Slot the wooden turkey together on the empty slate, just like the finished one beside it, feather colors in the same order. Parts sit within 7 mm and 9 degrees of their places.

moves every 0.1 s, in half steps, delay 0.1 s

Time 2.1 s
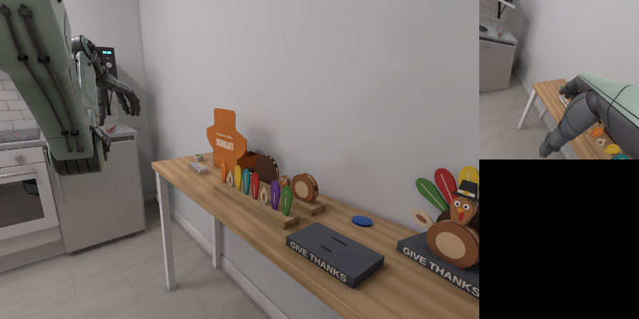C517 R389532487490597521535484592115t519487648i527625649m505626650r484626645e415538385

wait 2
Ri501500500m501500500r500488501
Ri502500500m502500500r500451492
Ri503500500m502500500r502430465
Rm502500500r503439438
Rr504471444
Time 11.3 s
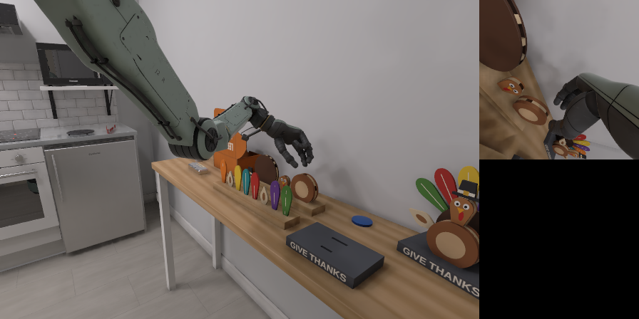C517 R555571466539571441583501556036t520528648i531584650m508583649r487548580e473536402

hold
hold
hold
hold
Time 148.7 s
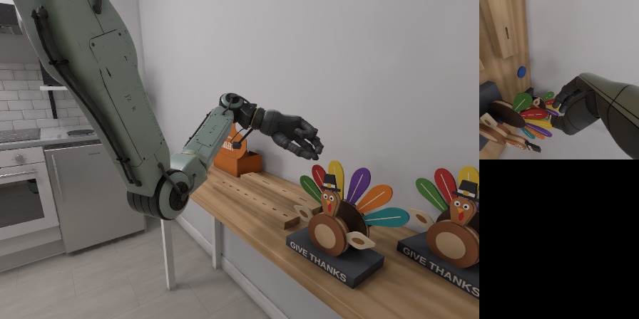C517 R549545423556544429579498561017t519538648i531574650m509574650r487548579e461555374

R493426511t500491500i500509500m500509500
R495442507t500489500i500511500m500511500
R496462504t501489500i500511500m500511500
R498482502t501491500i500508500m500508500
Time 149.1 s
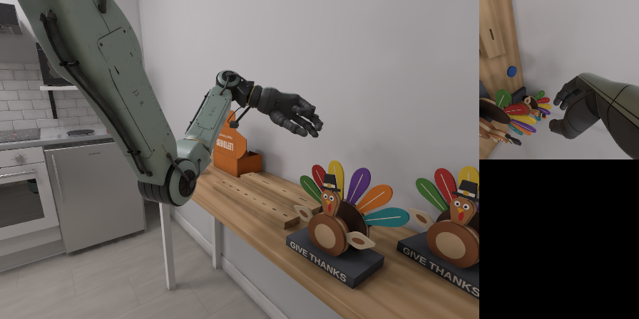C517 R548533425556544429579498561037t519528648i531584650m509584650r487548579e463553379

hold
hold
hold
R502484496t500503500i500499500m500498500
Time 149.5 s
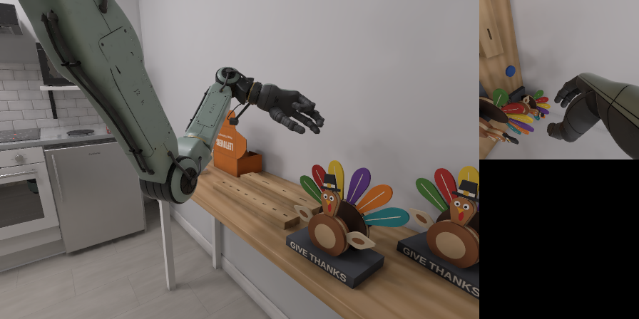C517 R547532425555544429579498561050t520521648i531590650m509590650r487548579e464552381

R501468488502500502500t500507500i500495500m500495500
R502466466511500507500t500510500i500492500m500491500
R504474445517502512500t500511500i500490500m500490500
R507488435520502516500t500509500i500489500m500489500
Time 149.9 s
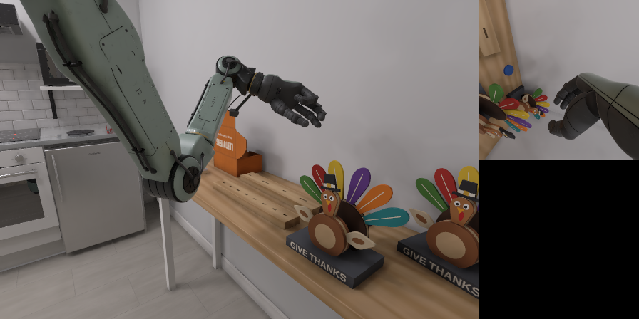C517 R548526420554549432579497561036t520529648i531584650m509584650r487548579e465551381

R507504435524502520500t500508500i500495500m500495500
R508520441526504519500t500502500i500495500m500495500
R508528447526504519500t499502500i500497500
R509536453526504521500t500499500i499499500m500499500
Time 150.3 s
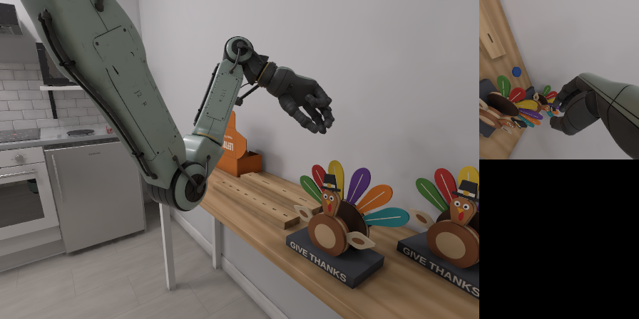C517 R549530405543571444581498559019t520537648i531575650m509575650r487548579e470553373

R509542457526504521500t500504499i499498499m499497499r500500498
R510552463524502518500t500501500i500499500m499500500r500500501
R511558469520502516500t500501500i500499500m500499500r500500501
R510550477513502511500t500504499i500498500m500498499r500500499
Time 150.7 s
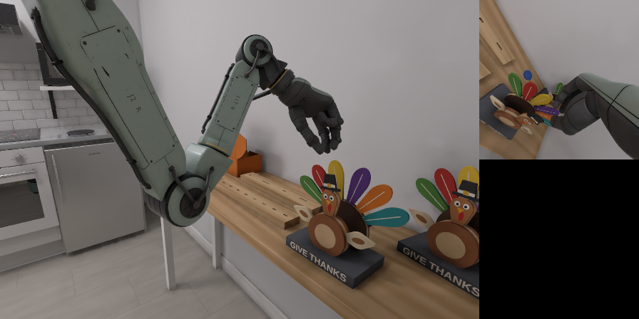C517 R551540398532584456582499557016t520539648i531574650m508573649r487548579e471555366

R506538485507500505500t500499500i500500501m500501500r500500501
R503522492t500501500i500499500m500499500r500501500
R502508498t500503500i500498500m500499500r500500499
Rt500499501i500501500m500501501r500500501
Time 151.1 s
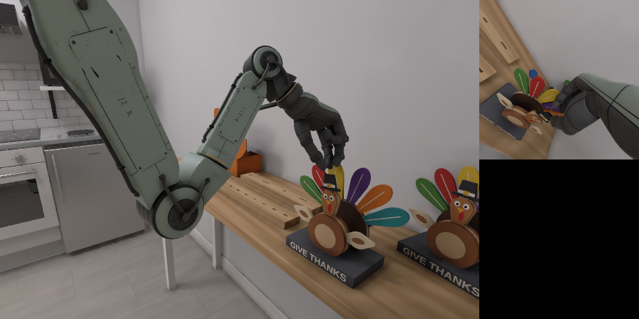C517 R552548395528587460582500557013t520540648i530572650m508572649r487549579e469558360

Ri500501500r500500501
R500502500r500500501
R502516496
R505530491
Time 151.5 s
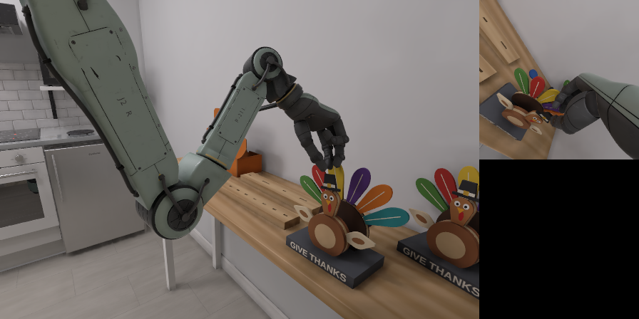C517 R552548395528587460582500557016t520539649i531573650m508574650r487549580e468558359

R507538489
R507536489
R503522494
hold
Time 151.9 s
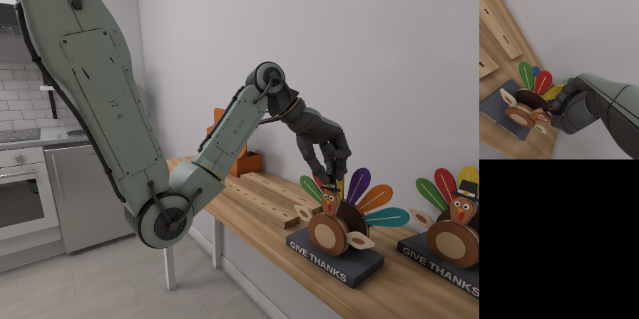C517 R554556393528587459582500557016t520539649i531573650m508574650r487548580e464560355

R500500500
Rt500502500i500498500m500497500
Rt500506500i500495500m500494500
hold
Rt500505500i500495500m500494500
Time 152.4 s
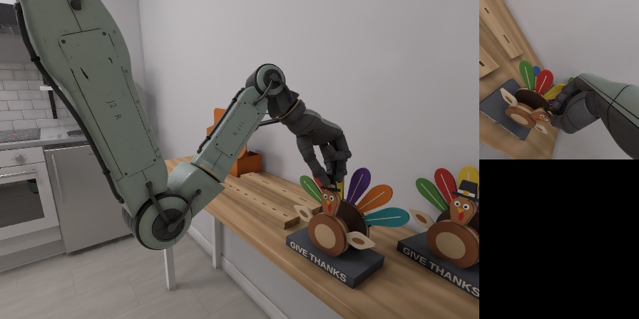C517 R554556393528587459582500557009t520542649i531570650m508570650r487548580e464560355

Rt500505500i500495500m500494500
Rt500503500i500495500m500494499
Rt500502499i500499500m500498499
Rt500507498i499498499m500498498r500500499
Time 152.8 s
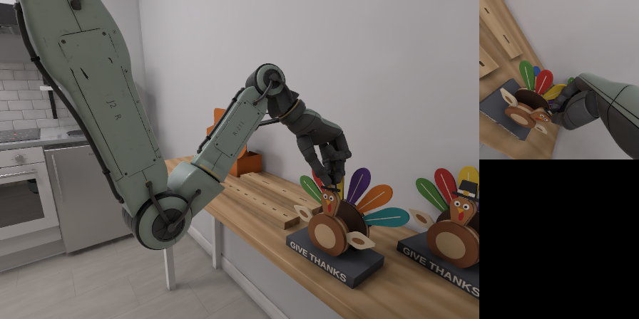C517 R554556393528587460582500557003t520544650i531566651m508565651r487548580e464560355

Rt501511496i499497498m500497497r500500496
Rt501512496i499496498m500495497
Ri499495498m499494497r500500496
Ri499494498r500500497
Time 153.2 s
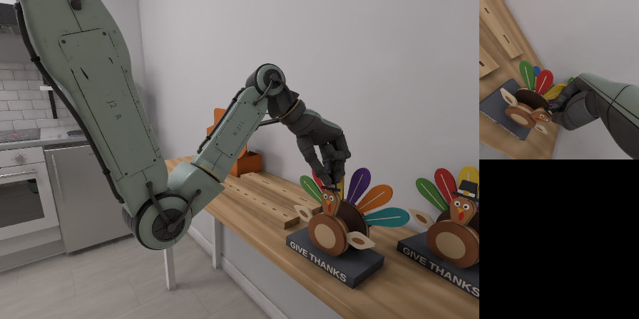C517 R554556393528587459582500557002t520546649i531567650m508566650r487549577e464560355

Rr500500497
Rm500494498r500500497
Rr500501497
hold
Rr500501497
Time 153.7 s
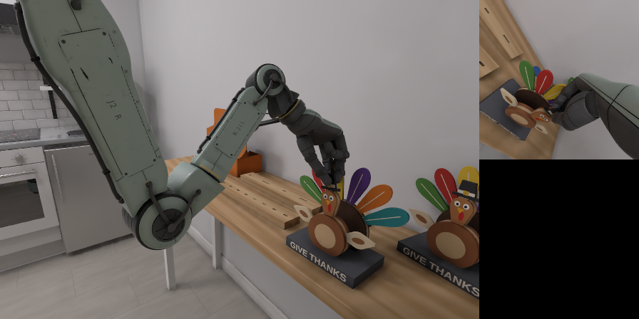C517 R554556393528587459582500557002t520545649i531566650m508566650r487549572e464560355

hold
hold
Rr500501498
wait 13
R500498498502500500500
R500498498504498500500
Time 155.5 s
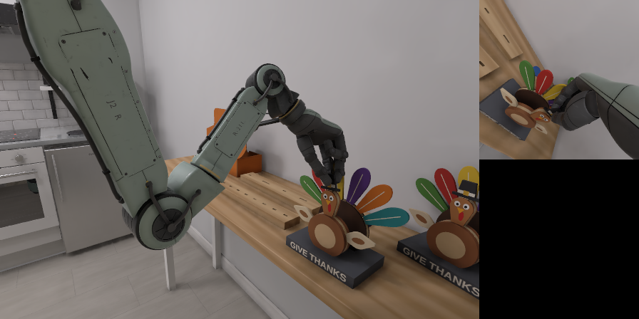C517 R554556393528587460582499557002t520545649i531566650m508566650r487551568e464560355

R502498498504498502500
R502498498504498502500
R502498498504498502500
R500498498502496502500
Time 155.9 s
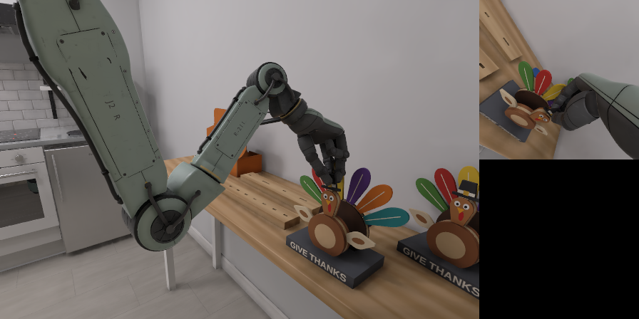C517 R554556393528589463581498558002t520545649i531566650m508566650r487551568e464560354

R500498498502496502500
R500500498504498502500
R502500498504498502500
R502500498504498502500
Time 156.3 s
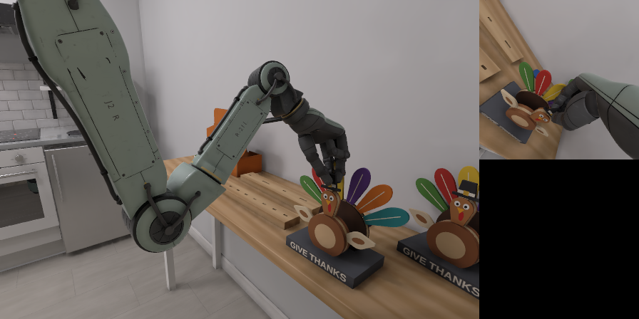C517 R554556392528590466580498560002t520545649i531566650m508566650r487551568e464560353

R502502498504498502500
R500502498502498502500
hold
R500500500
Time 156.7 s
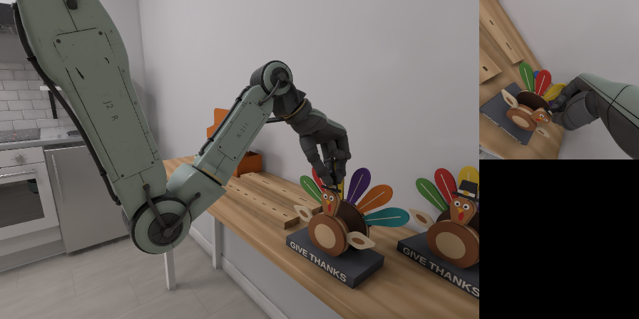C517 R554556392527591468579498561002t520545649i531566650m508566650r487551568e464560352

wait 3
R500502500t501508498i499496499m499496498r500501500
Rt500503499i500499499m500498499
Rt500499500i500501500m500501500r500499500
Rr500499500
Rt500499500i500501500m500501500
Ri500501500m500501500
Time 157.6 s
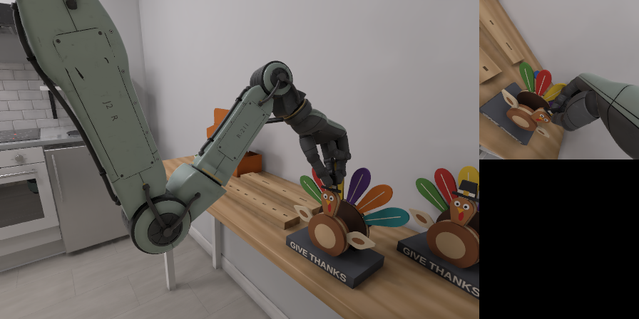C517 R554556392527591468579498561005t520543649i531568650m508567650r487550568e464560352

Rt500497500i500503500m500503500
Rt500494500i500506500m500507500r500499503
Rt500495500i500505500r500499506
Rt500498500r500497508
Rr500499507
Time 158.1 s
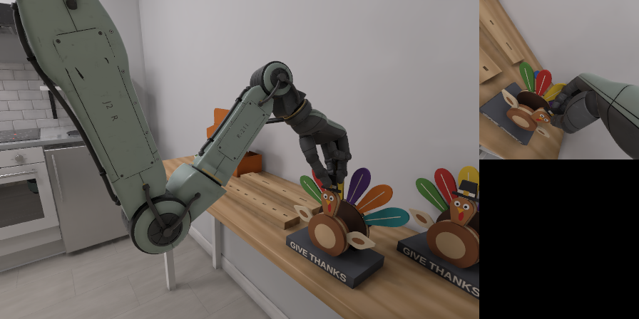C517 R554556392527591468579498561016t519538649i531573650m508573650r487549572e464560352

Rm500500499r500500506
R500496500
R500486502
R498472504r500500501
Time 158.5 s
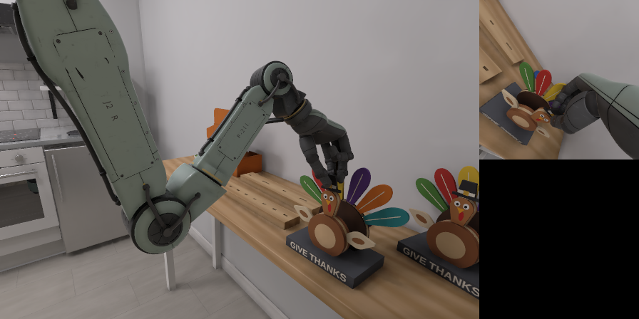C517 R554556392527591468579498561016t520539649i531574650m508574650r487549579e465560353

R496460504
R498450502
R511442487
R521442470t500498500i500501500m500502500
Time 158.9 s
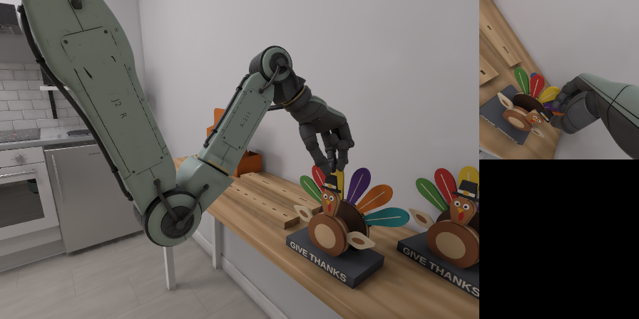C517 R554548393527591468579497561016t520539649i531574650m508574649r487549579e469558356

R528450459t500495500i500505500m500505500
R530460457t500492500i500508500m500508500
R522470465t500490500i500511500m500510500
R514478478t500489500i500511500m500511500
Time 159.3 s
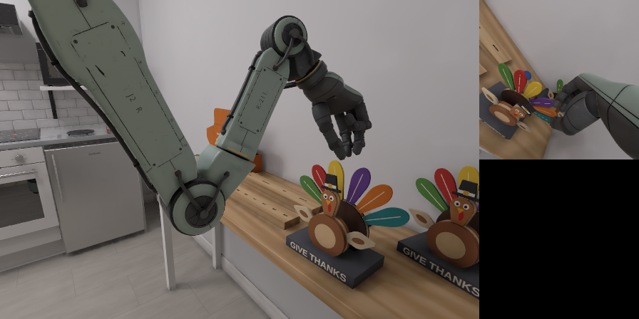C517 R559537385527591468579498561025t519534649i531578650m508578649r487549579e480554358

R507490491t500490500i500509500m500509500
hold
R500500500
Ri500501500
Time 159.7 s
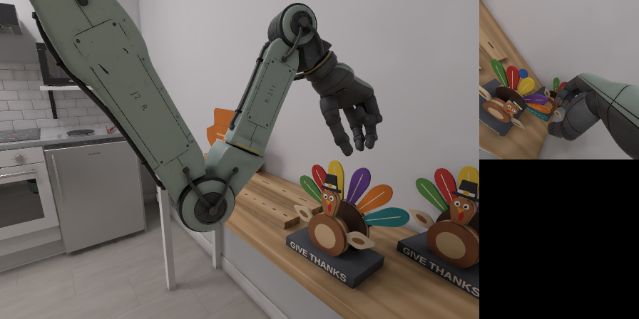C517 R561534382527591468579498561048t519523649i531590650m508590649r487549579e484553358

hold
hold
hold
hold
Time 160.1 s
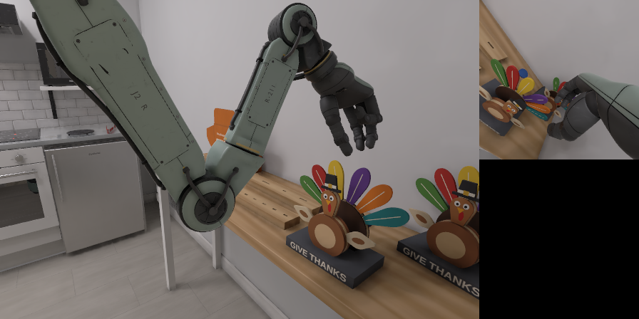C517 R561534382527591468579498561050t519521649i531590650m508590649r487549579e484553358

hold
hold
hold
hold
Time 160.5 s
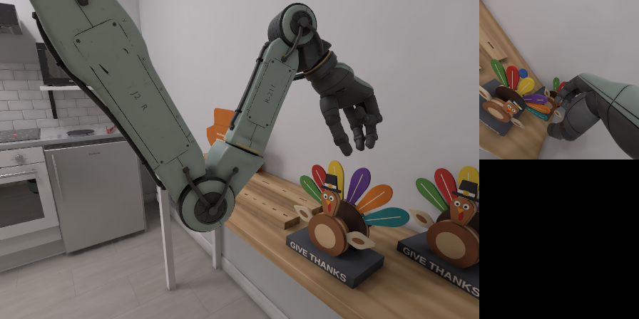C517 R561534382527591468579498561050t519521649i531591650m508590649r487549579e484553358

done
